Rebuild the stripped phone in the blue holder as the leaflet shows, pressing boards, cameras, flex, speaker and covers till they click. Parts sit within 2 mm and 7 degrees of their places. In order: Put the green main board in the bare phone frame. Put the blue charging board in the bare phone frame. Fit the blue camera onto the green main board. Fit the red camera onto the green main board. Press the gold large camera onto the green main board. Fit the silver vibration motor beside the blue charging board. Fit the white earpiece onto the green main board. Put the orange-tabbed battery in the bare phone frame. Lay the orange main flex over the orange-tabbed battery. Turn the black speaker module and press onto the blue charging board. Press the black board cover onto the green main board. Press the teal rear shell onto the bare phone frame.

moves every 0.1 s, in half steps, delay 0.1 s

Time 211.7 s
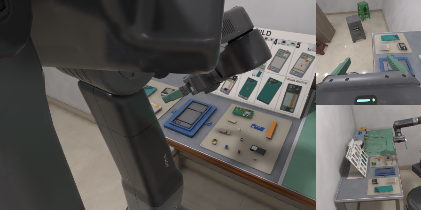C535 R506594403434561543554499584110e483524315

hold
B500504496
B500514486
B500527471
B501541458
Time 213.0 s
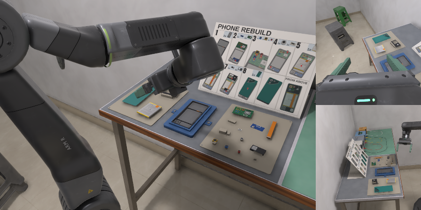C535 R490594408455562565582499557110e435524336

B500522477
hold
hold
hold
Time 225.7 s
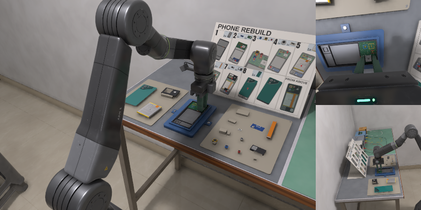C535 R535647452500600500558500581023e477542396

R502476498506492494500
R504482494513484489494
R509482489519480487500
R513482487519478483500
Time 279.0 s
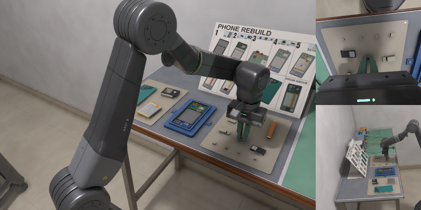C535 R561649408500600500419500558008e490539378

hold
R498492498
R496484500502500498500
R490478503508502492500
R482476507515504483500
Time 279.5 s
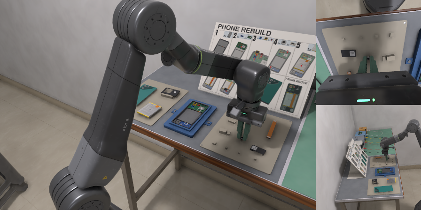C535 R561647408501600501419501558008e487538376

R469476514521504477500
R455476521524504472500
R436478530526502472500
R420480537525500476500
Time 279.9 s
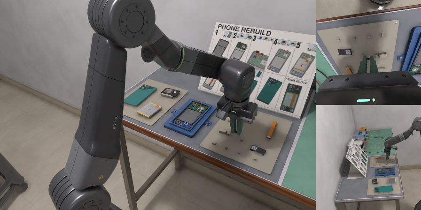C535 R555643411516598514421505561008e477532371

R406486544519500487500
R399492548514498497500
R397500550505496512500
R399506548495494522500
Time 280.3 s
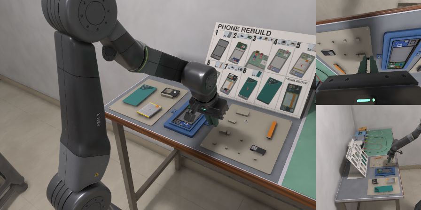C535 R537640420527592528421504562008e461527365

R411510545488492531500
R422510539484492535500
R438512530482494535500
R449514523482496533500
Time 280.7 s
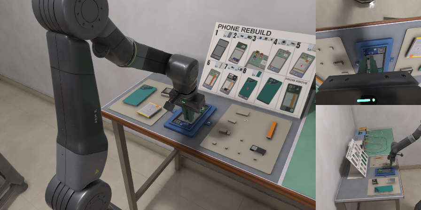C535 R517642429507597522419493558008e459527368

R463514518484496529500
R477512511489496521500
R488508505495498510500
R496502500498500504500
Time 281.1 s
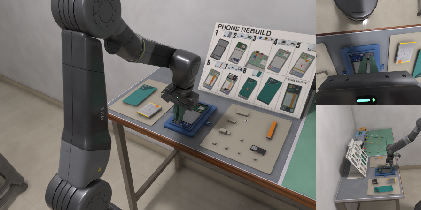C535 R509645434487599510420483557008e464530377

hold
R500498498
hold
hold
hold
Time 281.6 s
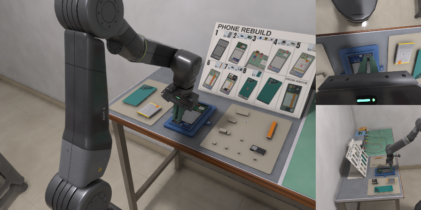C535 R509645434486598510420483557008e464530377

R500498498
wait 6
R498502498
R498506498
R498506500500502498500
R500506500
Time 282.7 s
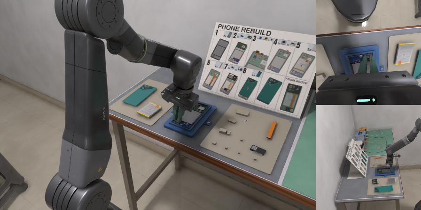C535 R509646434486599510420483557008e464530377

R500504498500500500500
R500504498
hold
R498500498
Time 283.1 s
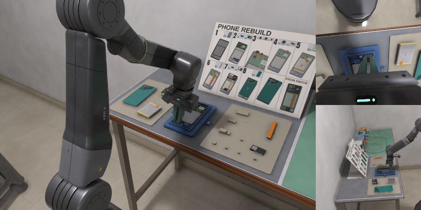C535 R509647434486599510420483558008e465531378

hold
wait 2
R498498500500500502500
hold
R500500498
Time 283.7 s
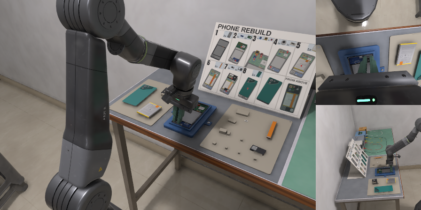C535 R509647434485598510420482558008e465531378

hold
hold
R498498500500500500503
hold
hold
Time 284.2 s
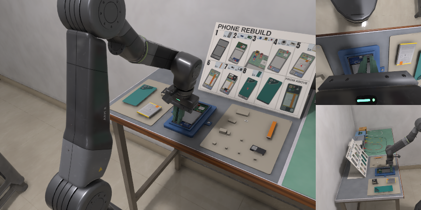C535 R509647434485598510420482558008e465531378

hold
hold
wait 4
R500494498
R500490498
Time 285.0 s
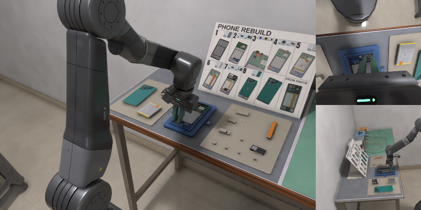C535 R509647434485598510420482558011e465531378

R500492498496500494500
R498496498493500488500
R496498500491500485500
R496498500489500485500
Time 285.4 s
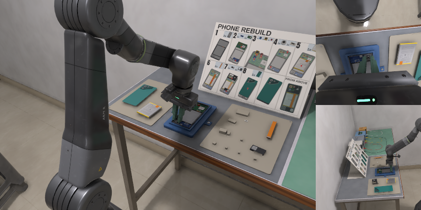C535 R509646434491599506420489558011e462530378

R498500500491500487500
R500500500493500488500
hold
hold
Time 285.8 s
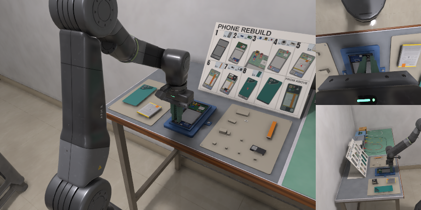C535 R508646434499600501419499559011e461530378

hold
R498498498500500500489
hold
hold
R500500498
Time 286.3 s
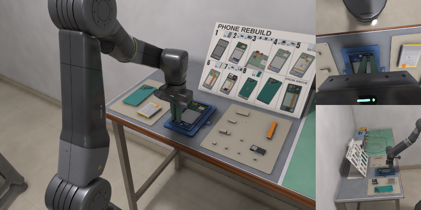C535 R508646434500600500419500559000e461530378

R500502498
R500506498
R500508498
R500506498
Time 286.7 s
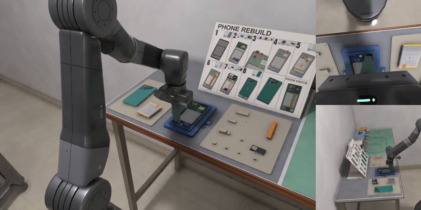C535 R508646434500600500419500559000e461530379

R500504498
hold
R502504496
hold
R502502496
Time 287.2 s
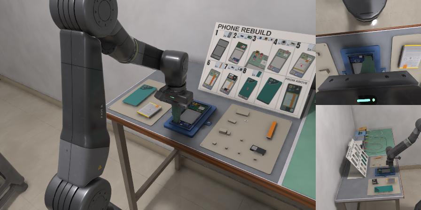C535 R509647434500600500419500559000e461530379

hold
R500504498
R498510500
R498512500
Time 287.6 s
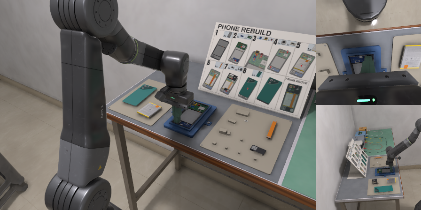C535 R509647434500600500419500559000e461530379

hold
hold
R500498498
R502484498
R508474498510498493500
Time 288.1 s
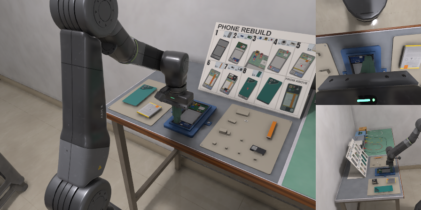C535 R509647433500600500419500559000e461530379

R516472497521498487518
R530476496529500482500
R548478495533502480500
R572478496531502478500
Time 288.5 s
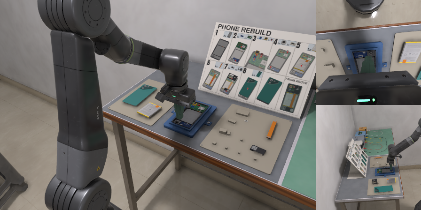C535 R514642433510598516419499558006e458527369

R590480495527504476500
R606486494517504481500
R614490493507504486500
R616496495499504490500
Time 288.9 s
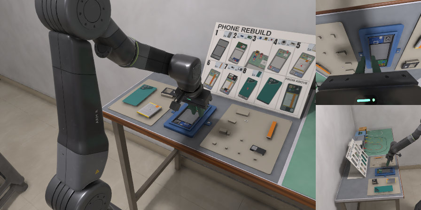C535 R531638432523592531420500560018e461527368

R614500495496504492500
R612504493494502492500
R606508494496500492500
R582510495500500492500
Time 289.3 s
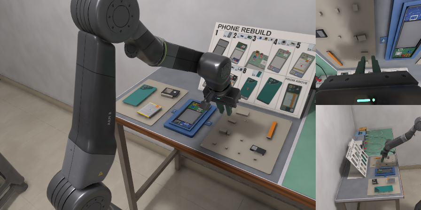C535 R558639431530591528421507561018e477533376

R554510497502500492500
R524504499
R506500498
R498498498500500498500
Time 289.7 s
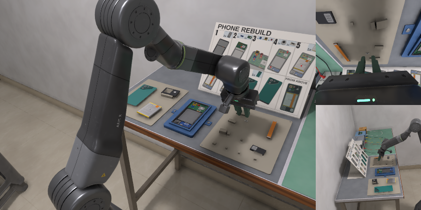C535 R569641431533590528421510561018e481536378

hold
hold
hold
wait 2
R498498500
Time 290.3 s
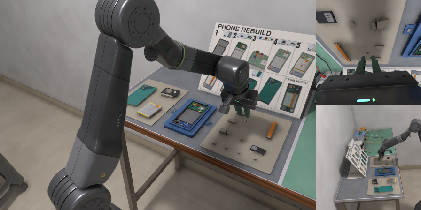C535 R569641431534590528421510561018e481536378

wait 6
R498502500494500506500
R500508500487500515500
R504512502481500521500
R508514504477500523500
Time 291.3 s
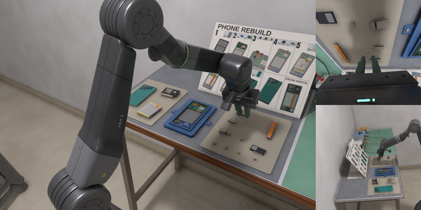C535 R569642431527594522421508560018e483537380

R508514504475498524500
R508516504477498523500
R506514504477500523500
R506514502477500523500
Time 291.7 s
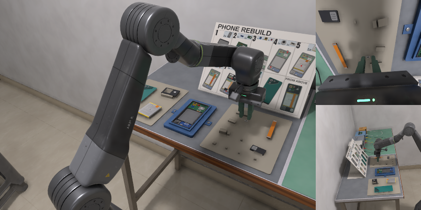C535 R571645432510599506419504559018e492544387

R504512502479500521500
R502512502485500517500
R498510500493500510500
R498512498
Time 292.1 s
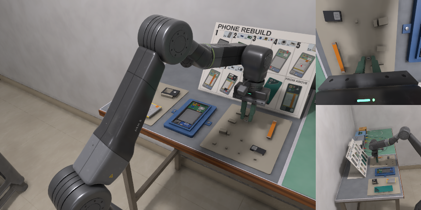C535 R572648433495600492419501558018e500553394

R498510498
R498508500
hold
hold
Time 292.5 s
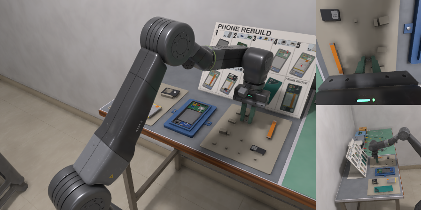C535 R572650432495600492419500558018e501555395

hold
R498498498500500500491
hold
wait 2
R498498500
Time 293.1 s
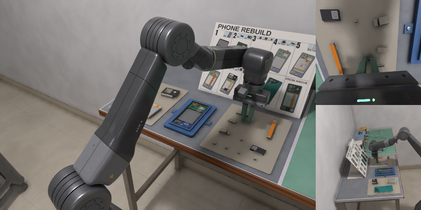C535 R572650432494600492419500558011e501555395

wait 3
R498486498
R498476500500500498500
R494474502508500492500
R490478505515502483500
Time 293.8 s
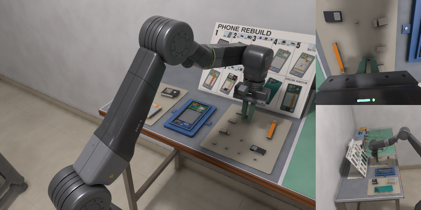C535 R572647433496600493419501558011e500554394

R484478507523502477500
R479482511526502474500
R473484516528500472500
R467482520528500474500
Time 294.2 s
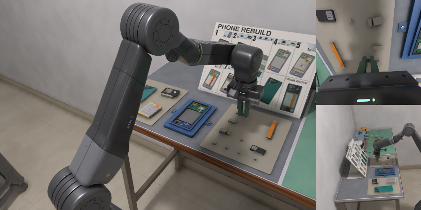C535 R569644435512599510420504560011e492545388

R454482527529500476500
R442484534527500478500
R425490545517498491500
R417496553504496506500
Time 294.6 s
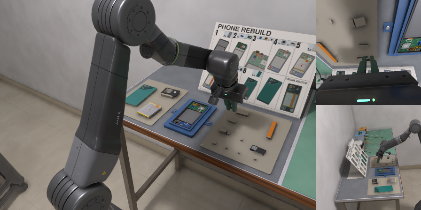C535 R558641441528592528421506561011e479536382

R425504549489496517500
R440508538477498523500
R456508527472498526500
R463508520472498526500
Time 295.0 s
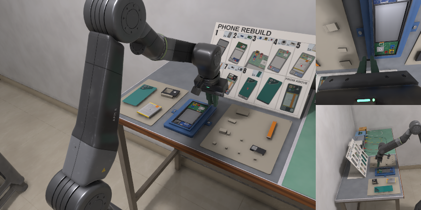C535 R543642451513598517419501558011e475538388

R469508516469500524500
R473508514471500522500
R481510511475500520500
R486508507483500515500
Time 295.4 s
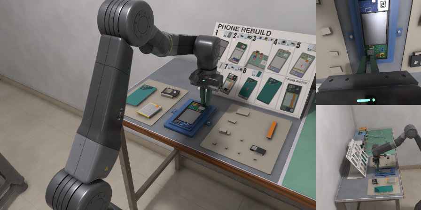C535 R537644454499600498419500558011e478543396

R492504502490500507500
R496500500
hold
hold
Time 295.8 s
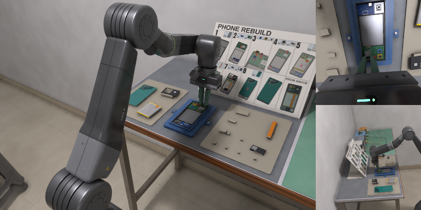C535 R536645455494599492419500558011e480546401

hold
hold
R500498498
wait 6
R500504498
R500508498
R498508498
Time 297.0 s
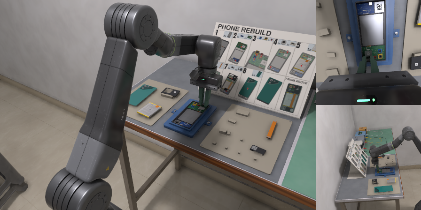C535 R537646455494600492419500558011e481547401

R498506498
hold
hold
hold
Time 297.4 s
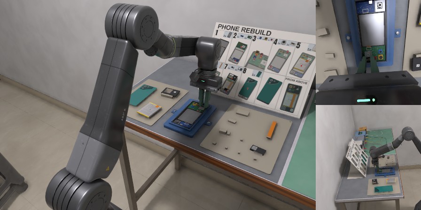C535 R536647455494600492419500558011e481547401

R498502498
R498504498
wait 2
R500502500
R500502502
hold
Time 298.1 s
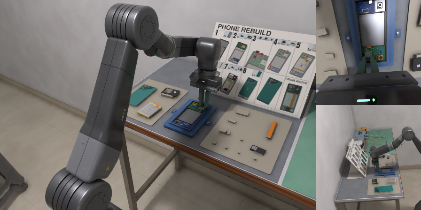C535 R536647455495600492419500558011e481547401

hold
R498500498
hold
R498500496
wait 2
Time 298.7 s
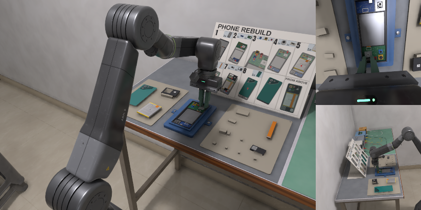C535 R536647455494600492419500558011e481547401

hold
R500500498500498500503
hold
hold
hold
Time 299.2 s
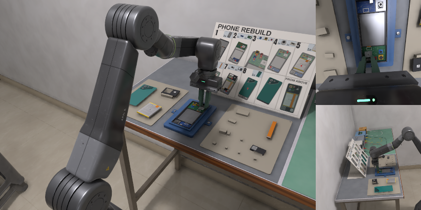C535 R536647455494600492418500558014e481547401

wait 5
R496498494
R491498489
R487496481
R485494477
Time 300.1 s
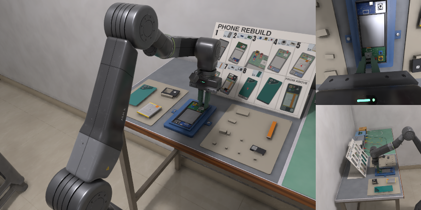C535 R535647453495600492418500558014e480546400

R487486481
R491478487500502498500
R492478492508508494500
R490486499515516489540
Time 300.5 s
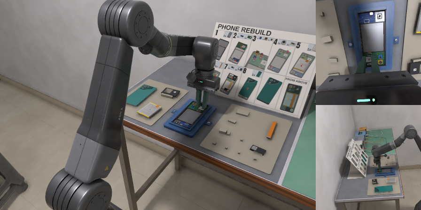C535 R533644451496600494420501560014e477542396

R488488499521522487540
R484488499523524487540
R480484499525524486540
R476484501525526488540
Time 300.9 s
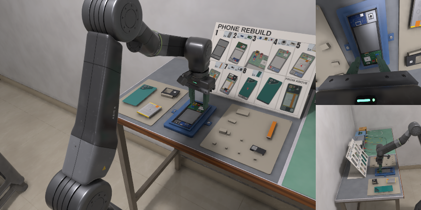C535 R530641451507599510431497572069e470536388

R474484500524526493500
R472484500524528495500
R468482500524530497500
R464482500522530501500
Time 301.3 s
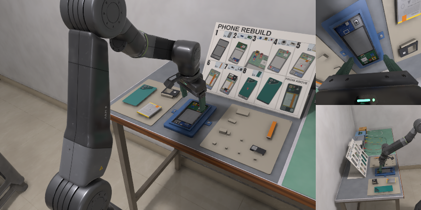C535 R524638451515596525447486584091e463531379

R462484500520530505500
R460486500518532507500
R458486501517532509500
R456488501515532511500
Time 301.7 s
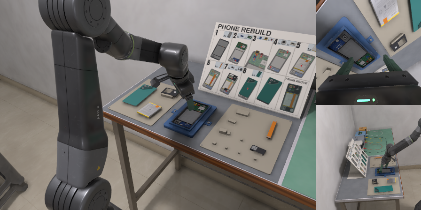C535 R515635451518592535469472591091e457528373

R456492501511532515500
R456494501509532517500
R456496503507532518500
R454498501505532518500
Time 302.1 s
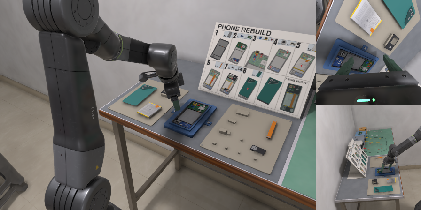C535 R506634452516591537495463593091e453526369

R452502501503532520500
R454502501501532520500
R454502501501532518500
R454504501501532518500
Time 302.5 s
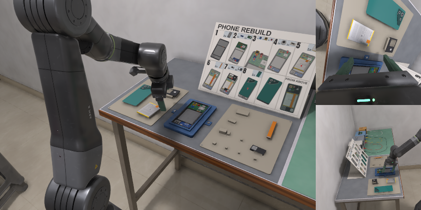C535 R498634452512593535519463591091e451526368

R454504501503534518500
R456506503505534518500
R458506501507532516500
R460506500507530516500
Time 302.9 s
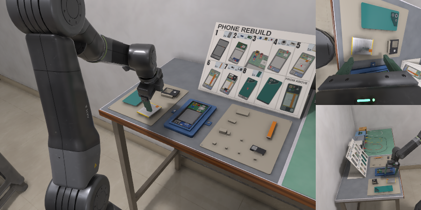C535 R488635453509593535546465582091e449526366

R468506500507526514500
R480504501507520510500
R490502499504510504500
hold
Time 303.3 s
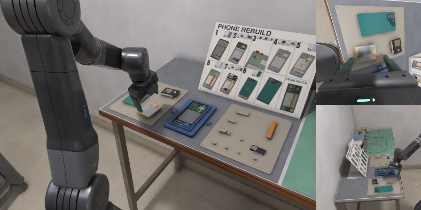C535 R482637453508592538562466571091e447525365

R500500498
hold
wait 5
R500506502492500502500
R500514504482500505500
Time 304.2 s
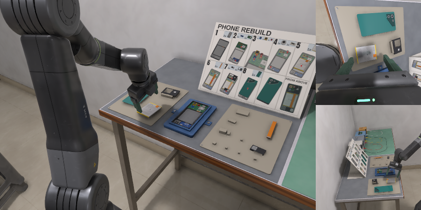C535 R482637453508592538562466571091e447525365

R502522508474500506500
R502526508468500506500
R500526508466500506500
R500526508468500506500
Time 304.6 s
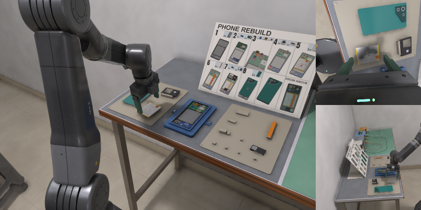C535 R482642455503599515563486576091e450529379

R500522506472500506500
R502518502478500505500
R500514500488500503500
R500512498
